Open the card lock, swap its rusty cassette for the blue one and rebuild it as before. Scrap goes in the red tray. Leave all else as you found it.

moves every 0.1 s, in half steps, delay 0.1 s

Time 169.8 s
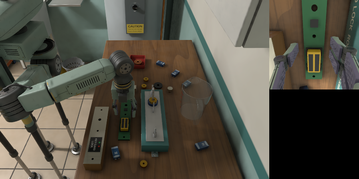C543 R484662391500600500600500499060e401615359

R500528500
R500520500499498498478
hold
R499502498500502500500
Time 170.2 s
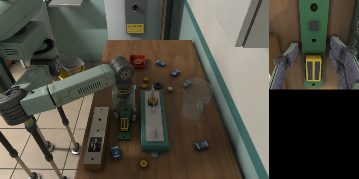C543 R484668391500600500600500500060e401618358

hold
R500500500
hold
hold
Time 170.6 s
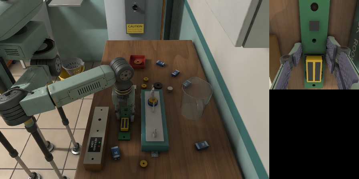C543 R484669391500600500600500499045e400618358

hold
R500500500500500500490
hold
hold
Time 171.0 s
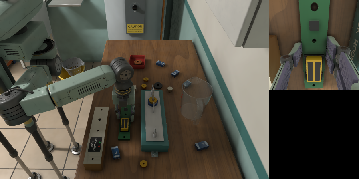C543 R484669391500600500600500499045e400618358

R502482499
R504462499
R518438497
R536424493
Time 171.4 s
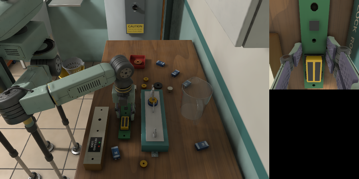C543 R485665390500600500600500499045e401617359

R550416491
R555414489
R555416489
R560414490
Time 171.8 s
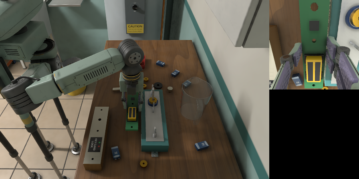C543 R494648389500600500600500499045e410609363

R564420489
R565432488
R557462489
R549488489
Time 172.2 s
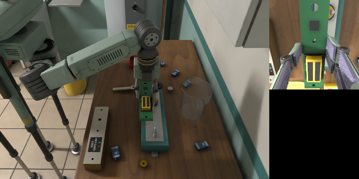C543 R507631386500600501600500499045e424602371

R531514492
R511526496
R502522499
hold
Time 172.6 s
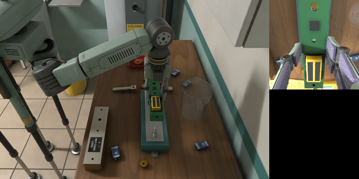C543 R514632385500600500600500499045e430602374

R500500500
hold
hold
R500504500
R500508500
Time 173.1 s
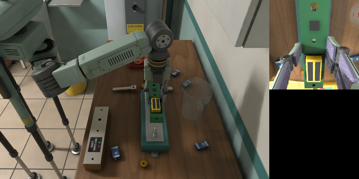C543 R514633385500600500600500499045e430603373

R500512500
R498512501
R498510501
R500510500
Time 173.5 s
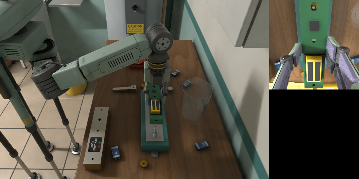C543 R514636385500600500600500499045e429604372

R500512500
R500512500
R499510498
R500510500
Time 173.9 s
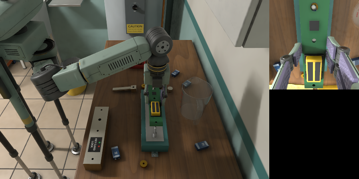C543 R514638385500600500600500499045e429605372

R500510500
R500510500
R500510500
R500512500
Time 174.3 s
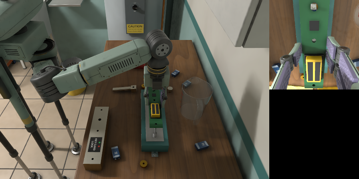C543 R514640385500600500600500499045e429606371

R500512500
R500512500
R500510500
R500510500
